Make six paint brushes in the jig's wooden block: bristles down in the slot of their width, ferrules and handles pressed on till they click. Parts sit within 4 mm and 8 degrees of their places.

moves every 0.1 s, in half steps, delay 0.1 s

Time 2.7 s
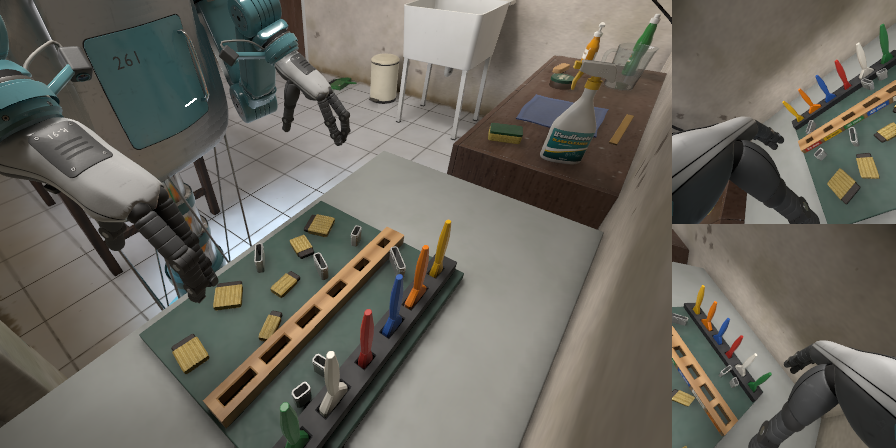C542 R453564309500600500589500454096t515488623i521606624m504606625e372557309 L484583407500600500411500545096t515512623i521394624m504394625e445589462

hold
B501505500
B504518500
B508531500
B509536501
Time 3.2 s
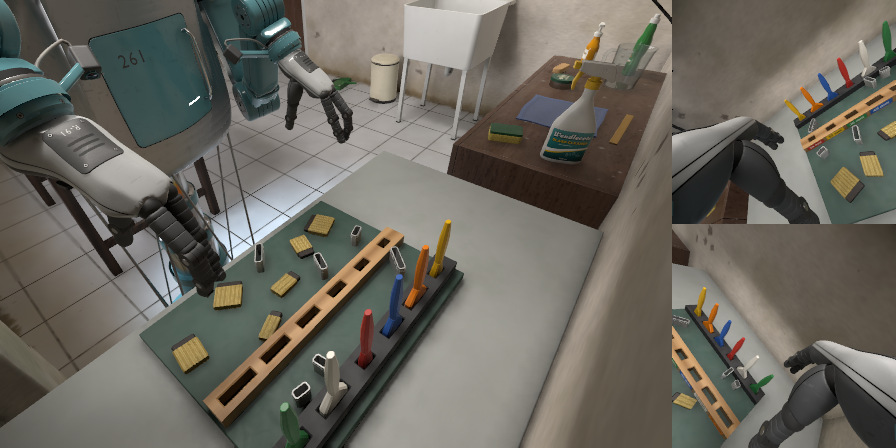C542 R457565314500600500589500454096t515488623i521606624m504606625e377557315 L488583412500600500411500546096t515512623i521394624m504394625e450589468

B507531501
B504516500
hold
hold
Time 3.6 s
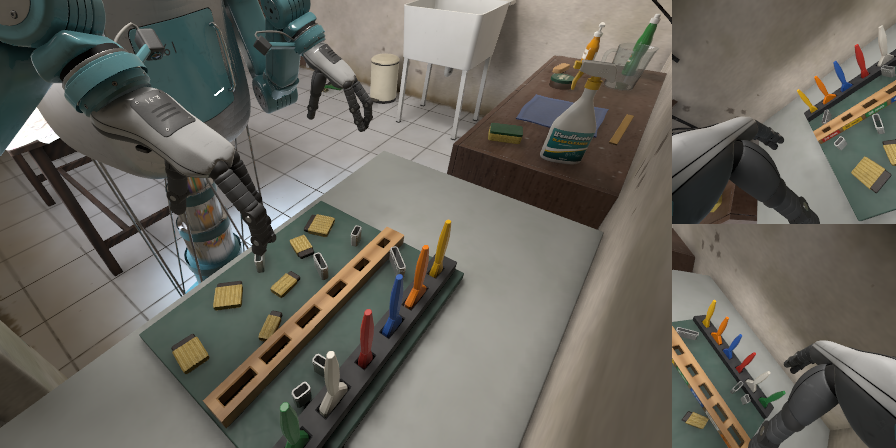C542 R464564321500600500589500454096t515488623i521606624m504606625e383557321 L495583420500600500411500545096t515512623i521394624m504394625e456589475

hold
hold
hold
hold
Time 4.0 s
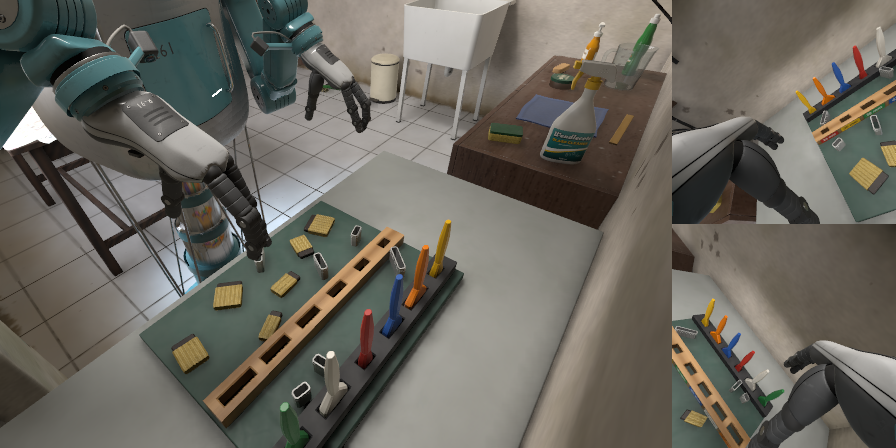C542 R463564321500600500589500454096t515488623i521606624m504606625e382557321 L494583419500600500411500545096t515512623i521394624m504394625e455589474

hold
R500508500e499506498 L500508500e501508502
R501524502e499520496 L501524502e499524498
R502542499e499536496 L500540500e493542493
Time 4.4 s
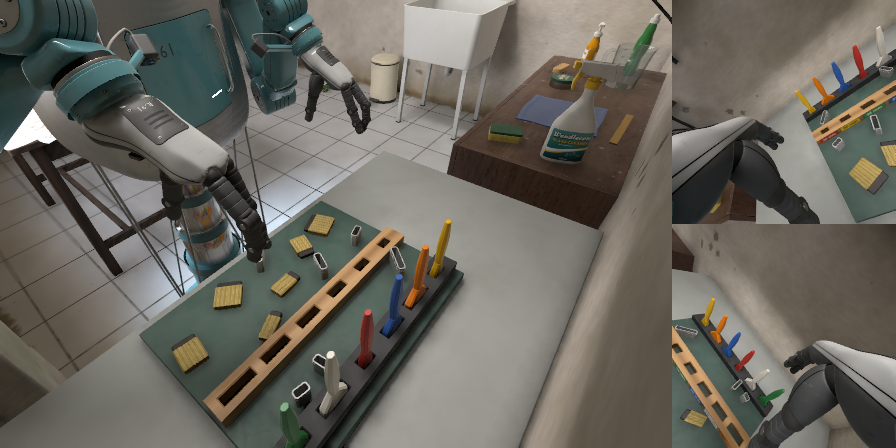C542 R463567321500600500589500454096t515488623i521606624m504606625e382559321 L494585419500600500411500545096t515512623i521394624m504394625e455591475

R502552499e498544494 L500552497e484550491
R502556499e494544495 L502556499e480552492
R500550500e497542495 L500550500e483550490
R498542501e500540493 L498542501500500500500e489546488
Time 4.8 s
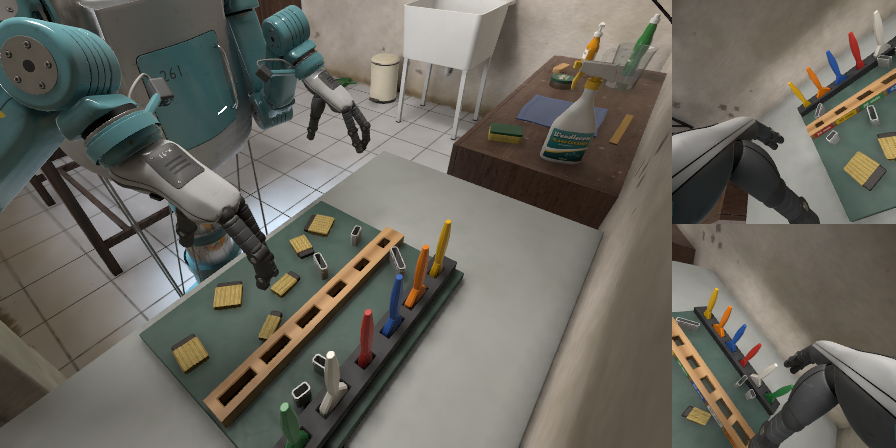C542 R464578321500600500589500454096t515488623i521606624m504606625e381569320 L494597419500600500411500545096t515512623i521394624m504394625e451602473

R498532501e503534491 L500532500e496542483
R499516498e505524489 L500518500e502532482
Re503508493
hold
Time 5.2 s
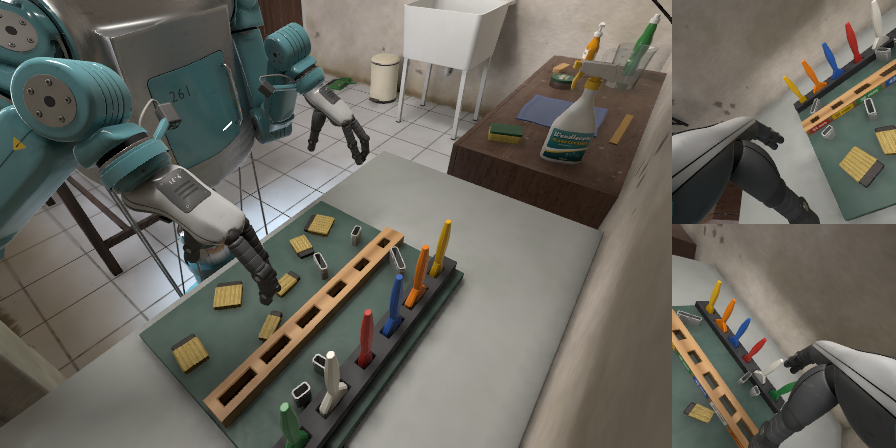C542 R463583320500600500589500454096t515488623i521606624m504606625e382574318 L494601419500600500411500546096t515512623i521394624m504394625e451609470

hold
hold
hold
Lm500502500
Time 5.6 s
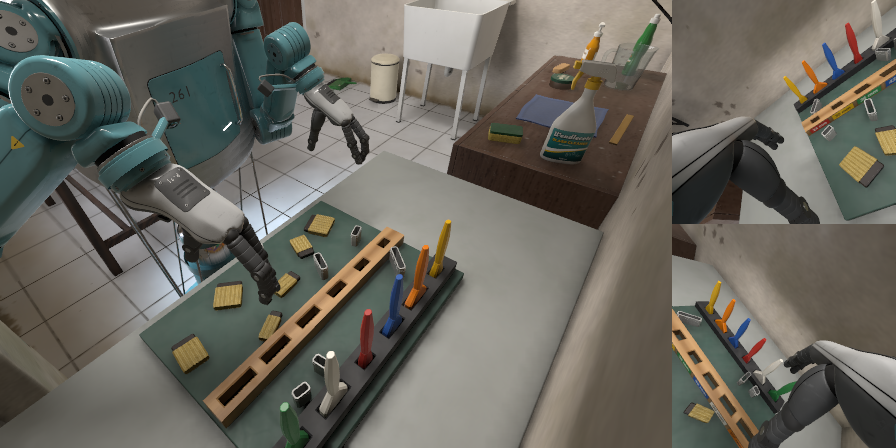C542 R463582320500600500589500454096t515488623i521606624m504606625e382573318 L494601419500600500411500546096t515512623i521394624m504394625e451609470

Li498500500m500519499
Li496500500m500544485
Li495500500m501555462
Lm502541456
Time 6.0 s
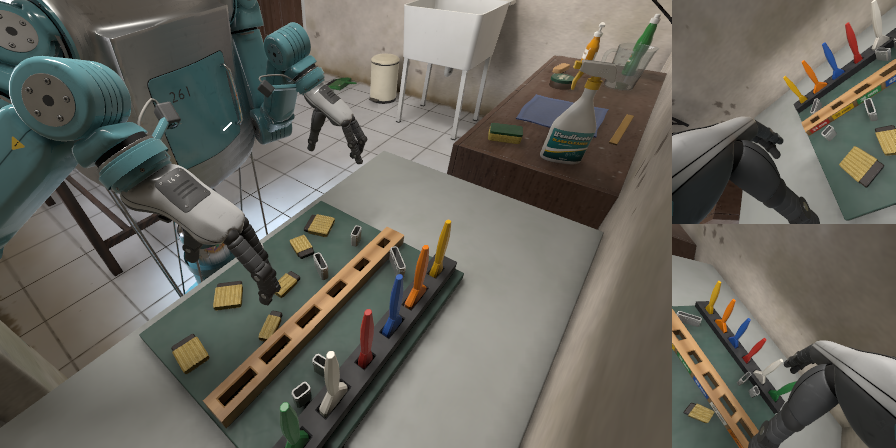C542 R463583320500600500589500454096t515488623i521606624m504606625e382573318 L494601419500600500411500546081t515512623i518394624m504438610e451609470

Li498500500
Lm501504487
Lm501501493
Lm500500495
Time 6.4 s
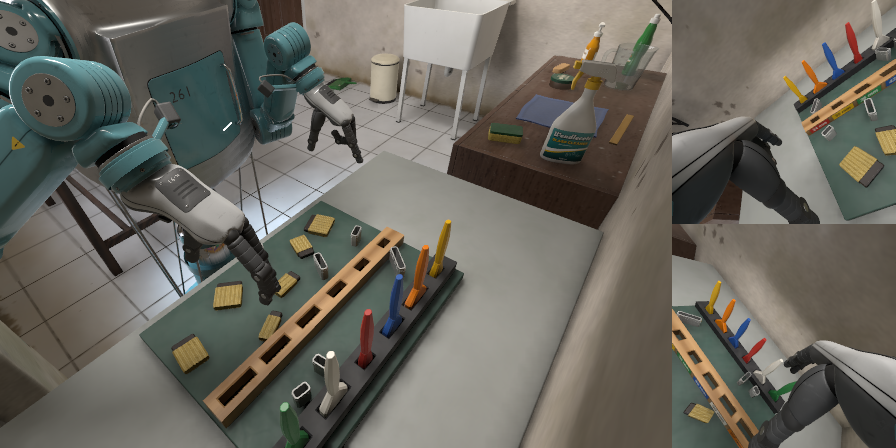C542 R463583320500600500589500454096t515488623i521606624m504606625e382573318 L494601419500600500411500546072t515512623i516395624m506456578e451609470

Rm500498500
Ri498500500m500481499
Ri496500500m500456485
Ri495500500m501445462
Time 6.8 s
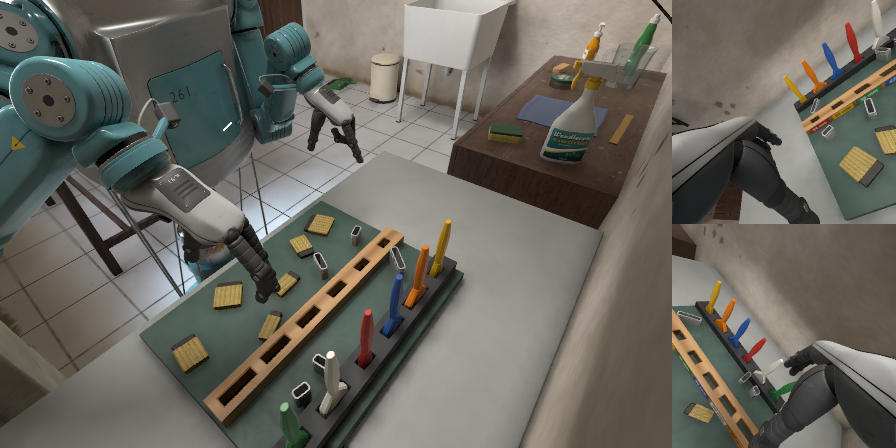C542 R463583320500600500589500454092t515488623i519606624m504584623e382573318 L494601419500600500411500546072t515512623i516394624m506456574e451609470

Rm502459456
Ri498500500
Rm501496487
Rm501498493
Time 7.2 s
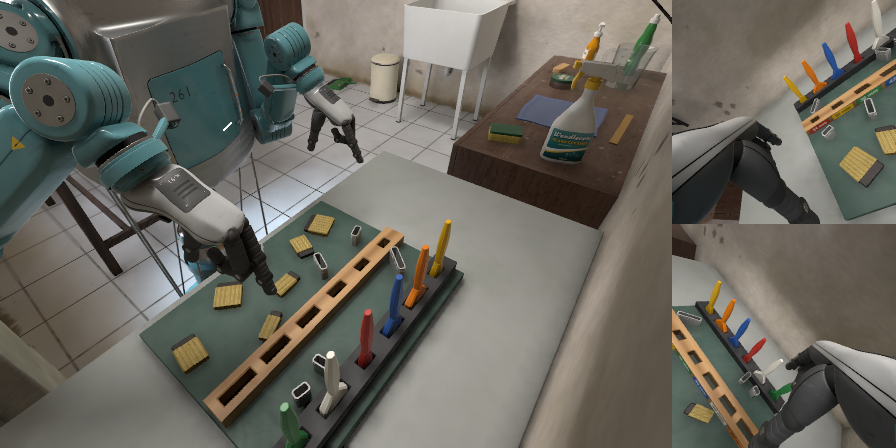C542 R463583320500600500589500454072t515488623i516605624m506544579e382573318 L494601419500600500411500546072t515512623i516394624m506456574e451609470

Rm500500495
R503506508503496500500
R505514518504490499500
R510526532509484499500t500506501i500494501
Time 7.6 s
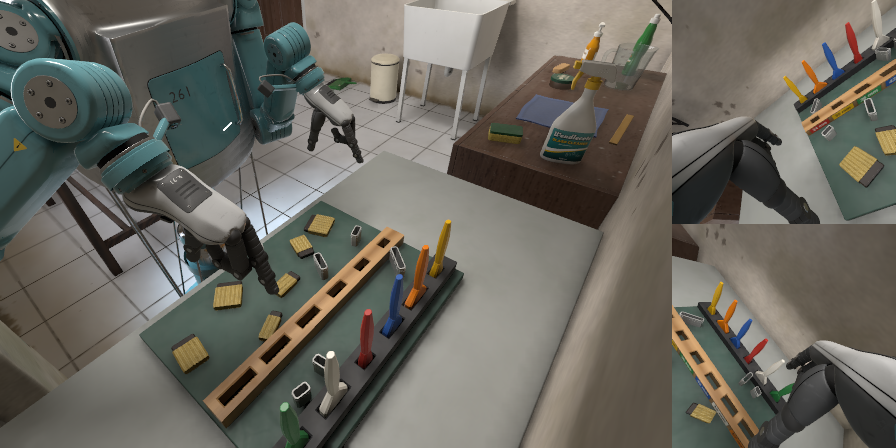C542 R464584322500600502590501457072t515488623i516605624m506544575e381574318 L494601419500600500411500546072t515512623i516394624m506456574e451609470

R515538546512478499500t500511501i500489501
R519546555514472500500t500512501i500488501
R521550561517468500500t500513500i500488500
R520552564517468500500t500512500i500487500
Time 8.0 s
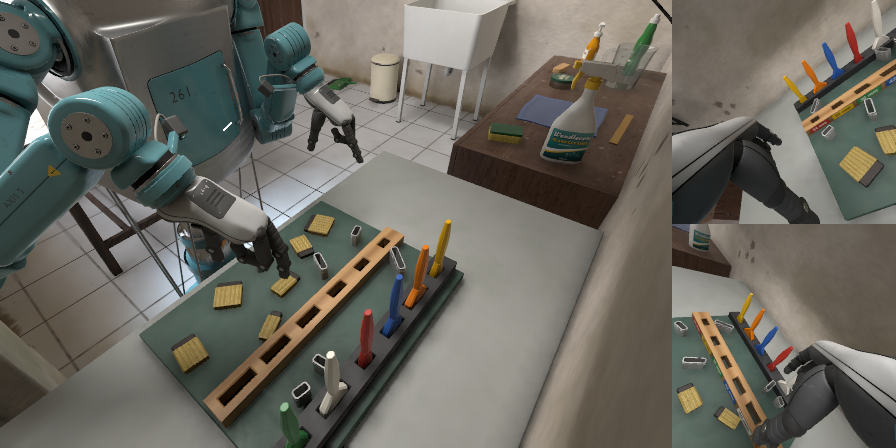C542 R467593334499599512597504476052t515501624i516591625m506544574e382580322 L494601419500600500411500545072t515512623i516394624m506456574e451609470

R520552564516468499500t500513500i500487500
R522552563518466497500t500508500i500493500
R522552563519466499500t502527496i502475496m500500497
R522552563517468500500t500502500i500498500m501500500
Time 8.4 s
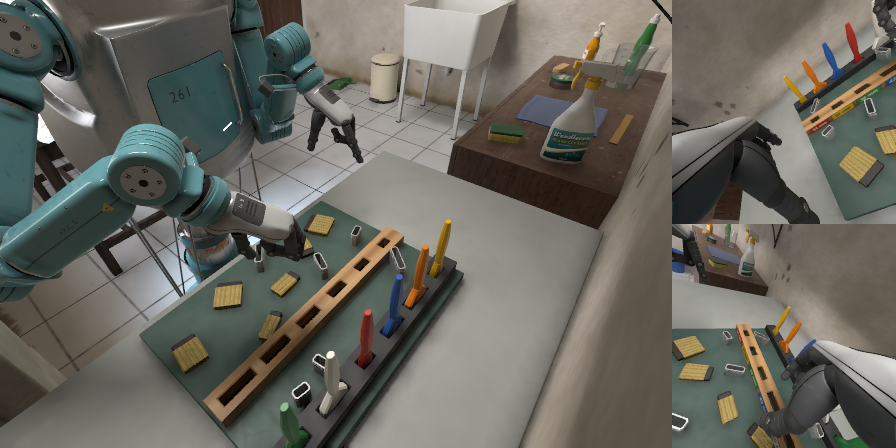C542 R472604348495597524600505501027t516517624i516575625m506544574e385586326 L494601419500600500411500545072t515512623i516394624m506456574e451609470

R522552563516468499500t500506500i500494500
R522552563518468497500t499491501i498510501m500500501
R522552563519468499500
R522552563517468500500
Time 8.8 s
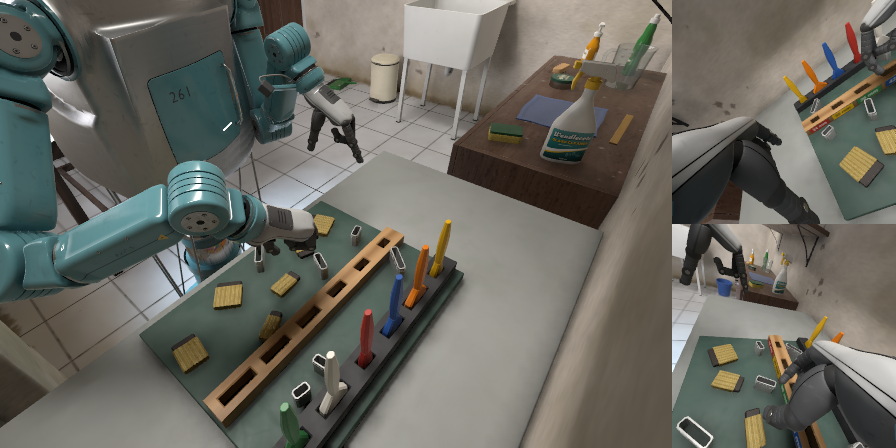C542 R476615362488593534597503525027t515518624i515576625m506544574e391592332 L494601419500600500411500545072t515512623i516394624m506456574e451609470

R523550562516468499500
R519544555513472498500
R515534543512480499500
R509520528507488500500
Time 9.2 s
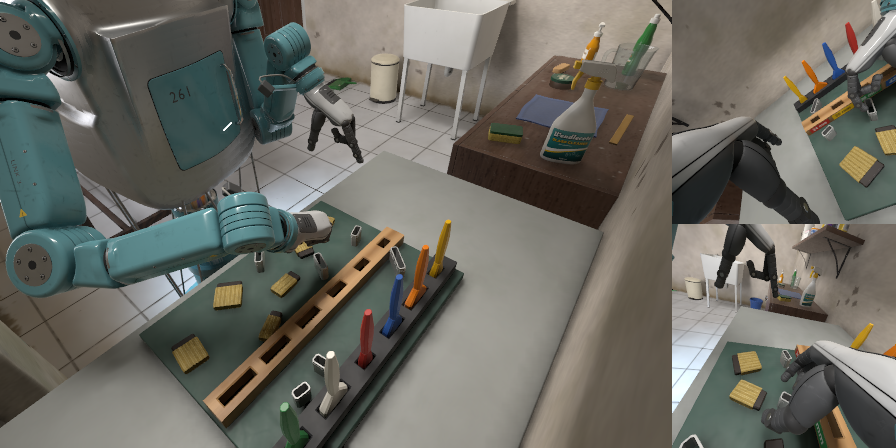C542 R480624374481589541590499545030t515516624i515578625m506544574e398595339 L494601419500600500411500545072t515512623i516394624m506456574e451609470

R504508512
R500502500
hold
R499500498500500500500
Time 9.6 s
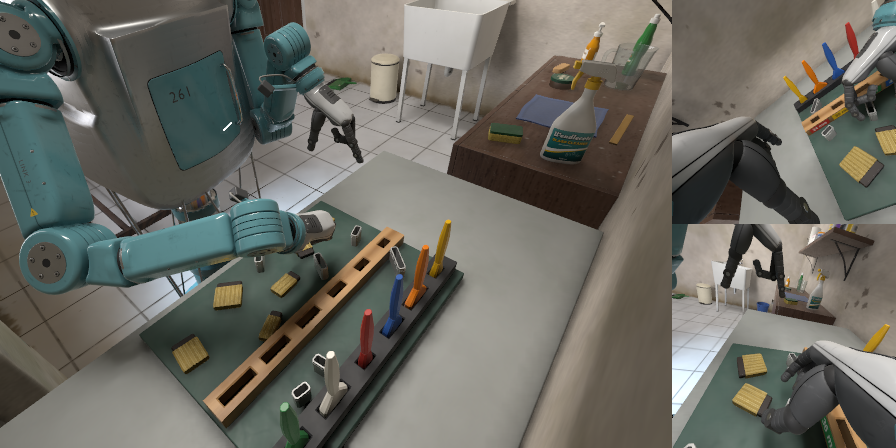C542 R480625375480589541588498547030t515516624i515578625m506544574e399596340 L494601419500600500411500546072t515512623i516394624m506456574e451609470

R500500500
R500502503
R497514509
R491526516
R489534520
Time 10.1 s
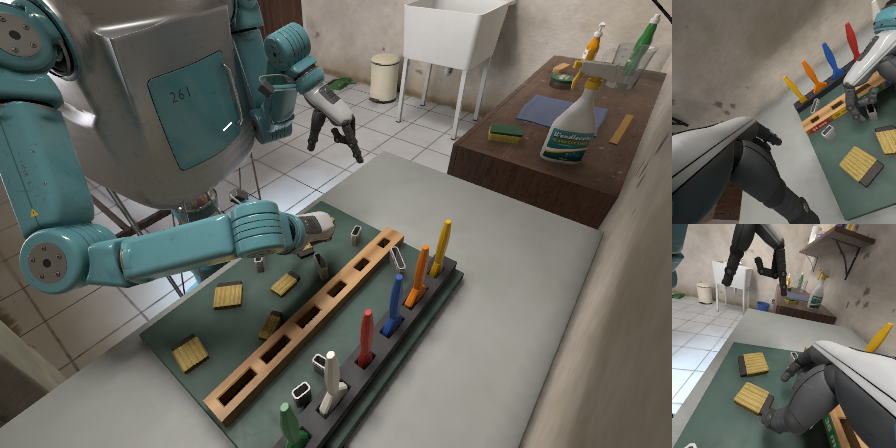C542 R479628377480589541588498547030t515516624i515578625m506544574e398597341 L494601419500600500411500546072t515512623i516394624m506456574e451609470

R490536521502500499500
R493534515
R496528508t500504500i500497500
R500516503t500509500i500492500
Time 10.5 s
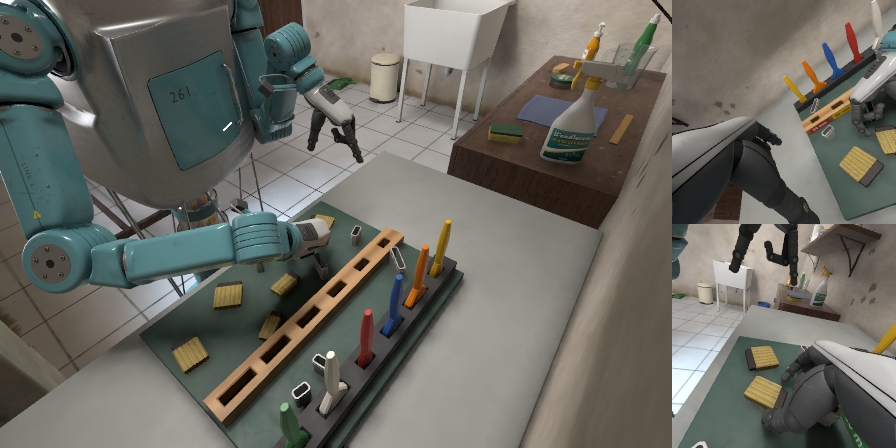C542 R478635380481589542588497547029t515516624i515577625m506544574e396599343 L494601419500600500411500546072t515512623i516394624m506456574e451609470

R500508503t500511500i500489500
Rt500503500i501499500
Rt500510498i501495499m500500498
R501506502t500516497i501490498m500500497
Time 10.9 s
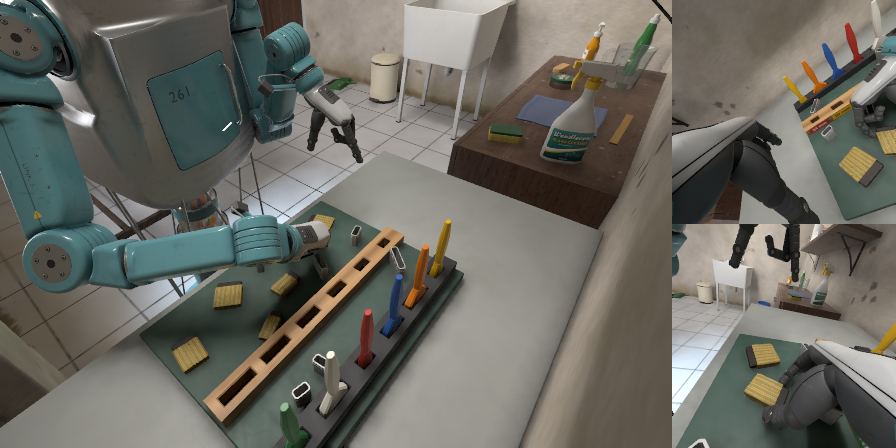C542 R478636380480589542588498547023t516519624i516571625m506544573e396599343 L494601419500600500411500546072t515512623i516394624m506456574e451609470

Rt500519496i501486497m500500497
R501500502m500500497
R500482500498498497500t500518496m500500497
R503464498494498495500i502488497m500500497
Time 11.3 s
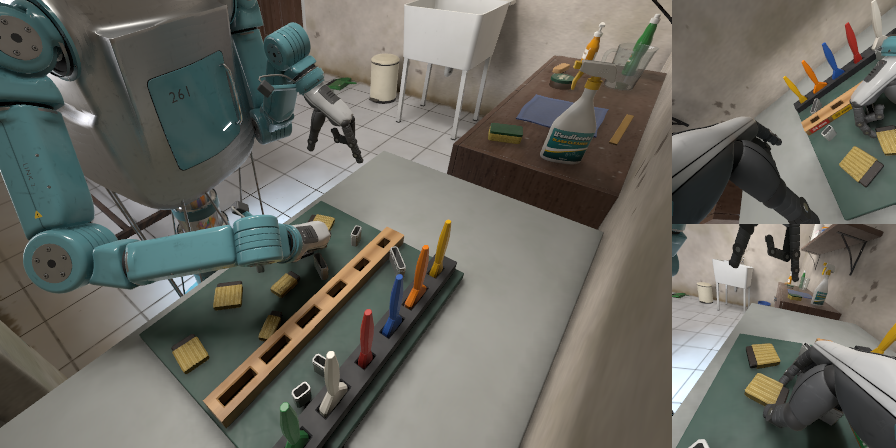C542 R478635380481589541588498547019t515522624i515569625m506544569e396599343 L494601419500600500411500545072t515512623i516394624m506456574e451609470

R506458491486496488500t501511498i502491498m500500497
R509464484477494482500t501507499i501495499m500500497
R509472482472494478500m500500497
R509476482471494476500m500500497
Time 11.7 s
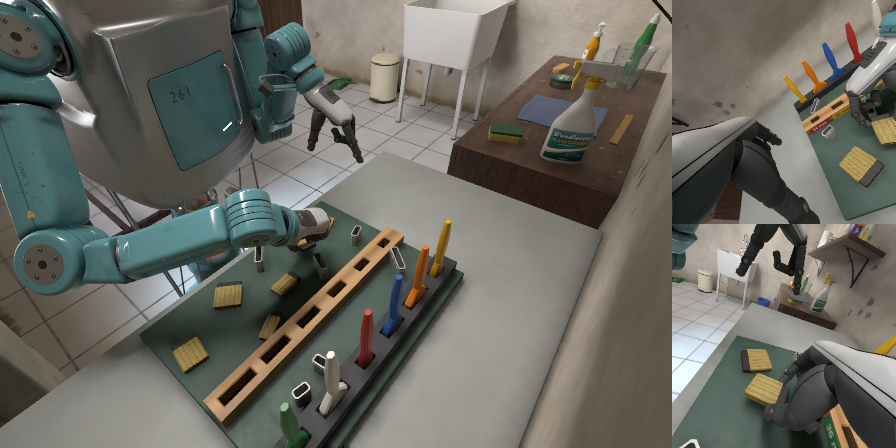C542 R480627377491596527586494551020t515523624i516570625m506544566e395597340 L494601419500600500411500546072t515512623i516394624m506456574e451609470

R509478482471492476500m500501498
R509480482470492477500
R512480482470494477500
R511480480470494475500
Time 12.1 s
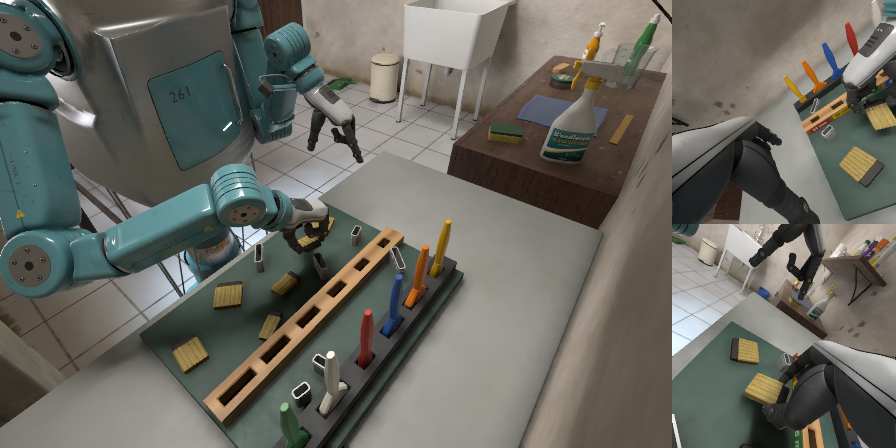C542 R483623372507600505582491557020t516523624i516570625m506545564e394595337 L494601419500600500411500546072t515512623i516394624m506456574e451609470

R509482482470492475500
R509484482470492477500
R509488482470494477500
R510492483471494476500
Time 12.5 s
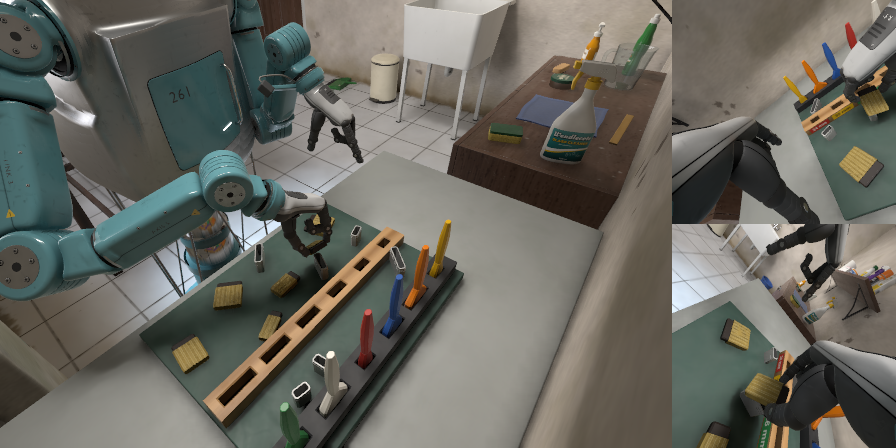C542 R485619367525595484577490563020t516523624i516570625m506545564e391594335 L494601419500600500411500546072t515512623i516394624m506456574e451609470

R509496482471492476500e481506504
R510496479468492476500
R511496480468494476500
R509500482470494477500
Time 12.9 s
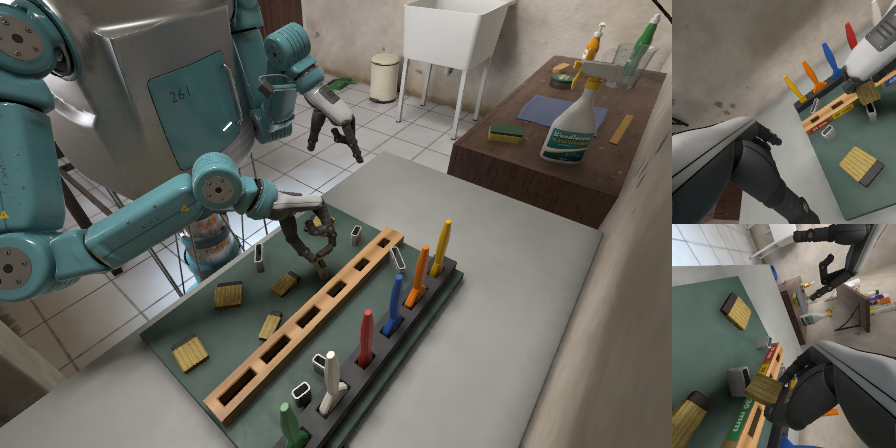C542 R488618362543583465572492569020t516523624i516570625m506545564e387595336 L494601419500600500411500546072t515512623i516394624m506456574e451609470

R509502482471492476500
R510502479471492476500
R510504479468494476500
R511504480470494477500
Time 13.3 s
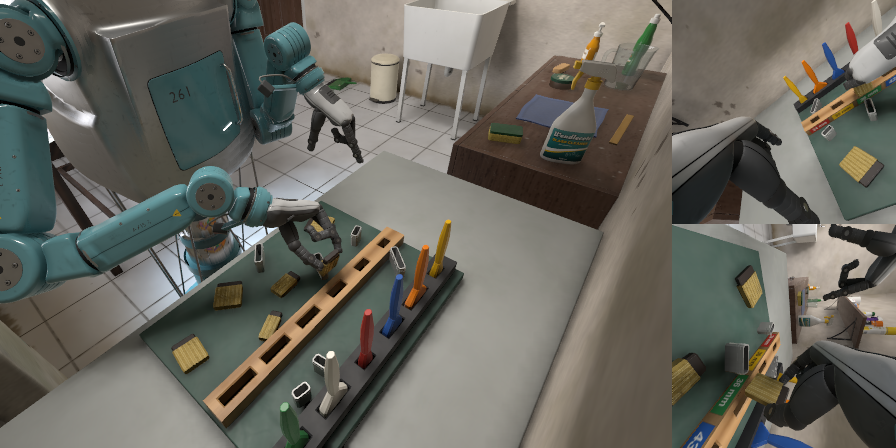C542 R491617358558565451567495574020t516523624i516570625m506545564e382596336 L494601419500600500411500546072t515512623i516394624m506456574e451609470

R509506482474494479500
R507508483477494482500
R505518489484496487500
R503526493490498492500
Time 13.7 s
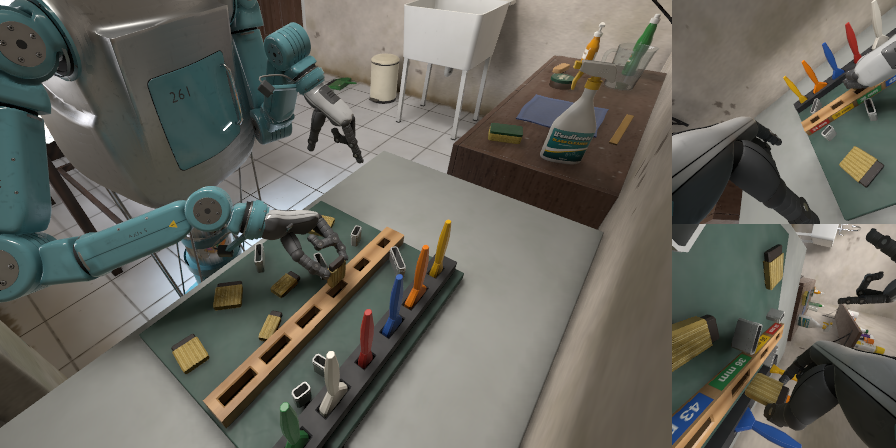C542 R493619354568548445563499577020t516523624i516570625m506545564e378597338 L494601419500600500411500546072t515512623i516394624m506456574e451609470

R502518499
hold
R500500500
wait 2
R499498498499500498500
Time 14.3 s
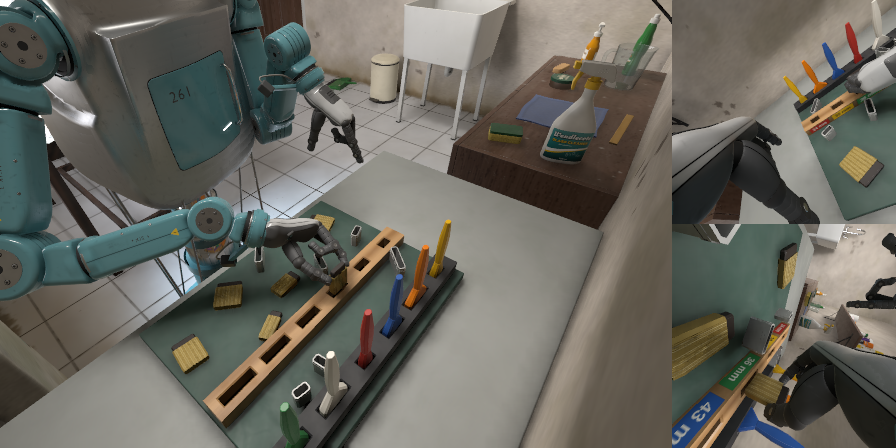C542 R493621354569546444563500578020t516523624i516570625m506545564e378598339 L494601419500600500411500546072t515512623i516394624m506456574e451609470

R496500498
R497506500499500498500
R498514501
R500522500
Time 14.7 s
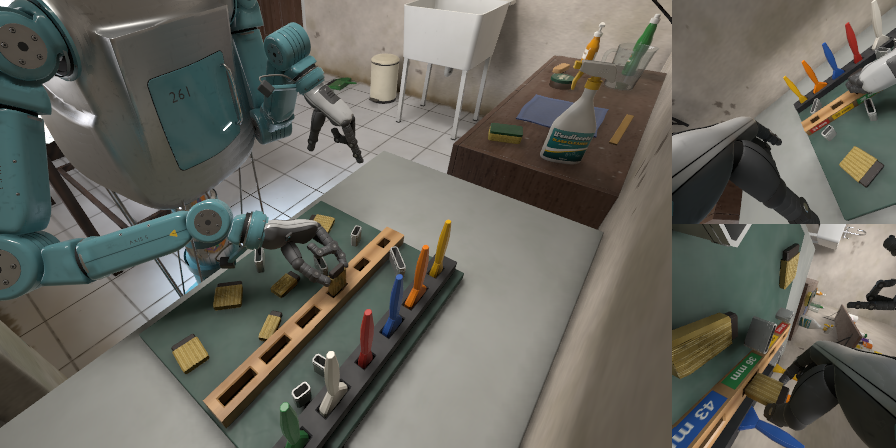C542 R493623354569545444563500578020t516523624i516570625m506545564e377599340 L494601419500600500411500546072t515512623i516394624m506456574e451609470

R500524500
R500520500
R500516500
R500512500
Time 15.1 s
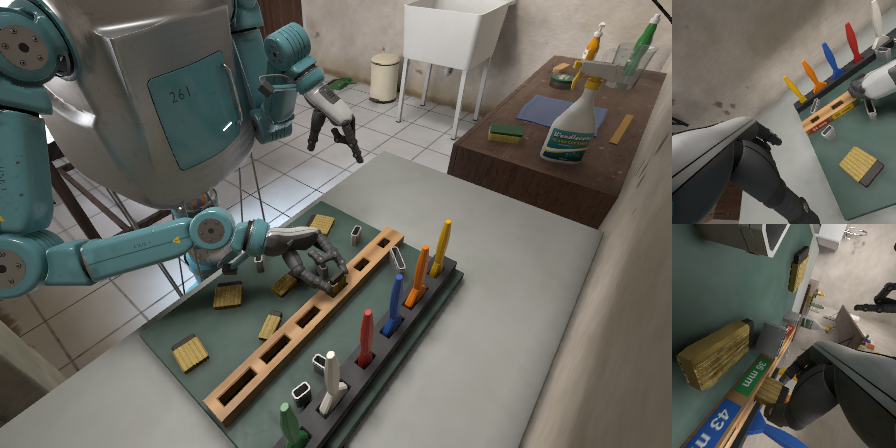C542 R493627353569545444563500578020t516523624i516570625m506545564e376600342 L494601419500600500411500546072t515512623i516394624m506456574e451609470

R500508500
hold
hold
Rt501506499
R500502500t500503500i500497500
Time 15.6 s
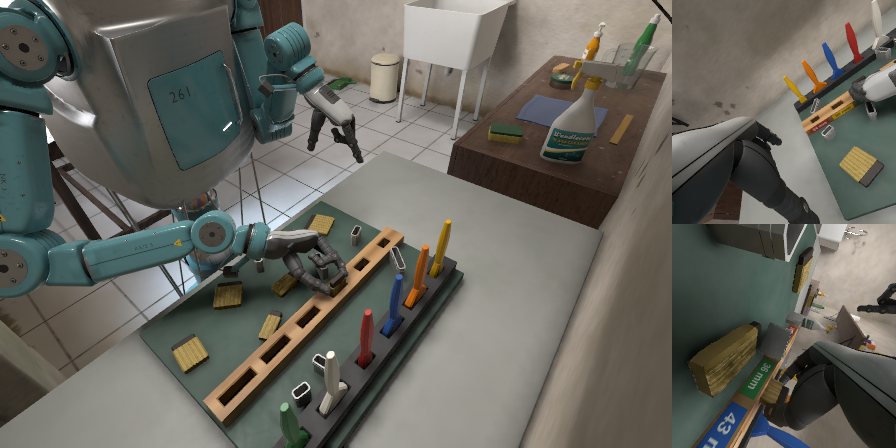C542 R493628354569545444563500578020t516523624i516570625m506545564e376600342 L494601419500600500411500546072t515512623i516394624m506456574e451609470

R500504500t499500500i500501500
Rt500499500
Rt500498500i500502500
Ri500502500
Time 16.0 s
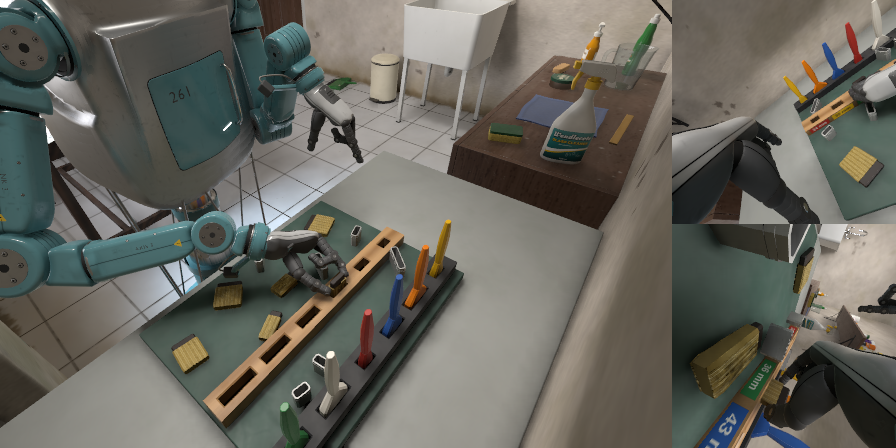C542 R493628354569545444563500578022t515521624i515572625m506545564e376600343 L494601419500600500411500546072t515512623i516394624m506456574e451609470

Rt500497500i500503500
Rt500495500i500505500m500499504
Rm500499507
Ri500503500m500499507
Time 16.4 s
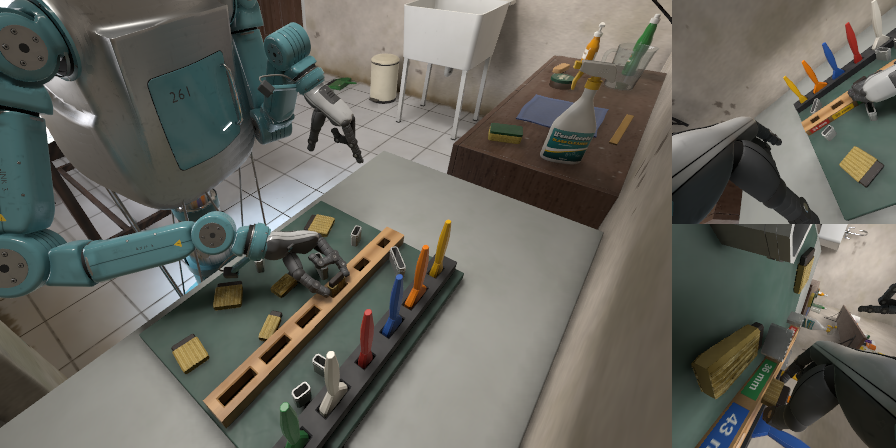C542 R493628354569545444563500578028t515517624i515576625m506544566e376600343 L494601419500600500411500546072t515512623i516394624m506456574e451609470

Rm500500506
Rm500500504
hold
hold
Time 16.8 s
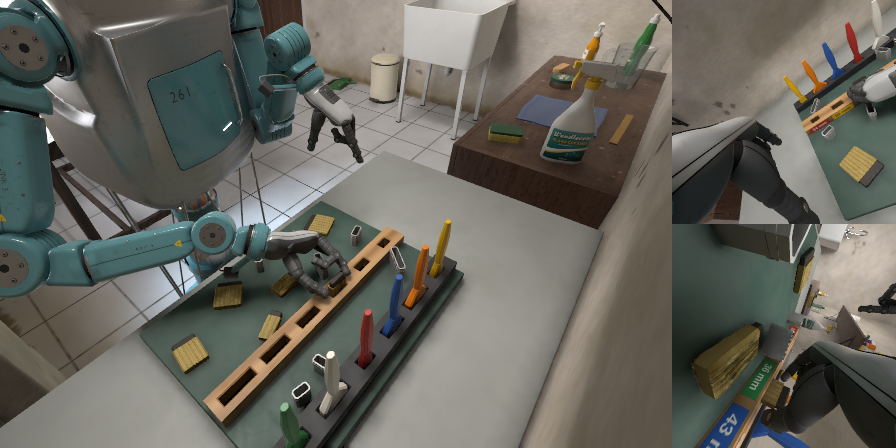C542 R493628354569545444563500578030t515516624i515578625m506544573e376600343 L494601419500600500411500546072t515512623i516394624m506456574e451609470

Rm500500501
hold
hold
hold
